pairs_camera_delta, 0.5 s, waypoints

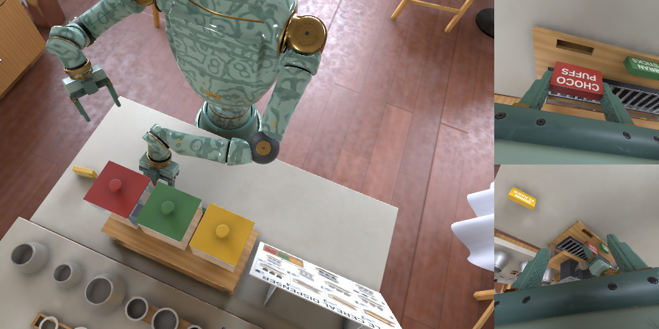R -435 -165 1029, 17 70 69, 80 -51 32, 87. L -283 73 1104, -18 68 71, 92 37 -12, 69. Base. Camera 1153, 7 -42 -90

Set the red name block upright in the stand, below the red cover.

R: position x=+0 y=+0 z=+0 | L: position x=-12 y=+15 z=+43 rotation rx=+0.0 ry=-0.3 rz=+0.1 grip=-10 | base forward=+0 left=+0 turn_left=+0.0
